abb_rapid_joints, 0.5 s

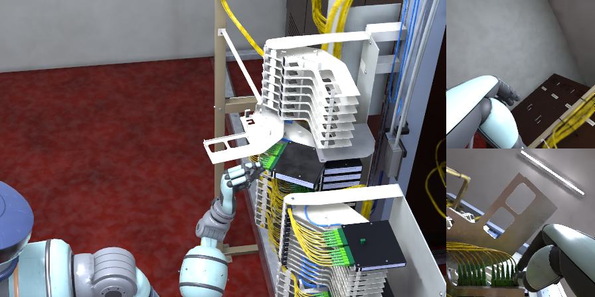R joints -3 23 30 112 -125 -55 96, 358 -606 1054, 6 -89 45, -3 45 89, 0, tips 16 42 124, 16 56 126, 6 45 63, -10 43 56. L joints 41 35 -10 131 -127 49 -83, 513 113 1167, 21 -98 5, -96 -22 -20, 96, tips 15 12 123, 21 -106 124, 4 -106 125, -13 -107 122. Torso joints 274. Camera -992 -296 2306, 75 -12 -65, -15 -99 1
T_ROB_R: MoveAbsJ [-2.8,22.8,29.6,111.9,-125.3,-55.0,96.1], vmax, fine, tool0;
T_ROB_R: g_MoveTo 0.0;
T_ROB_R: Set_thumb [15.6,41.7,123.7];
T_ROB_R: Set_index [16.3,56.5,125.7];
T_ROB_R: Set_middle [6.4,45.1,63.0];
T_ROB_R: Set_ring [-10.3,42.8,55.8];
T_ROB_L: MoveAbsJ [40.7,35.4,-10.2,130.9,-126.9,49.3,-83.3], vmax, fine, tool0;
T_ROB_L: g_MoveTo 96.0;
T_ROB_L: Set_thumb [15.0,12.0,123.1];
T_ROB_L: Set_index [21.1,-105.6,124.2];
T_ROB_L: Set_middle [4.0,-106.2,125.3];
T_ROB_L: Set_ring [-12.6,-106.9,121.5];
Set_torso [274.0];

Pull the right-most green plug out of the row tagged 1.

T_ROB_R: MoveAbsJ [-1.1,21.6,28.2,111.9,-126.8,-55.7,93.2], vmax, fine, tool0;
T_ROB_R: Set_thumb [16.8,48.3,121.6];
T_ROB_R: Set_index [17.5,48.2,122.7];
T_ROB_R: Set_middle [6.3,45.0,62.9];
T_ROB_R: Set_ring [-10.2,42.3,56.3];
T_ROB_L: MoveAbsJ [40.7,35.4,-10.2,130.8,-126.8,49.2,-83.4], vmax, fine, tool0;
